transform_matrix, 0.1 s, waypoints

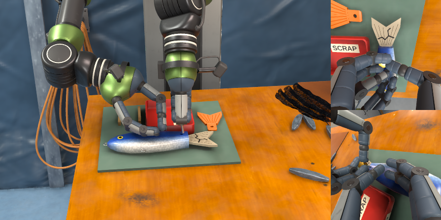R 601 0 53, 50 66 -56, 56 -74 -38, 0, tips 0 -11 145, 12 9 147, -12 4 143. L 592 49 57, -4 -1 -100, 100 9 -4, 0, tips 0 8 127, 12 0 126, -12 -10 131. Camera 1411 119 516, -88 -11 -46, -11 99 -3
right matrix: 0.663 0.557 0.501 0.601 0.120 -0.739 0.662 0.000 0.739 -0.379 -0.557 0.053; gripper: 0.000; thumb: 0.000 -0.011 0.145; index: 0.012 0.009 0.147; middle: -0.012 0.004 0.143
left matrix: -0.090 0.995 -0.043 0.592 0.996 0.090 -0.007 0.049 -0.003 -0.043 -0.999 0.057; gripper: 0.000; thumb: 0.000 0.008 0.127; index: 0.012 0.000 0.126; middle: -0.012 -0.010 0.131

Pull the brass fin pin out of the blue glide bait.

right matrix: 0.674 0.552 0.490 0.596 0.122 -0.738 0.664 0.001 0.729 -0.388 -0.564 0.036; gripper: 0.024; thumb: 0.000 -0.010 0.145; middle: -0.012 0.053 0.151
left matrix: -0.091 0.985 -0.144 0.593 0.996 0.088 -0.027 0.047 -0.014 -0.146 -0.989 0.053; thumb: 0.000 -0.005 0.117; index: 0.012 0.006 0.123; middle: -0.012 0.006 0.121
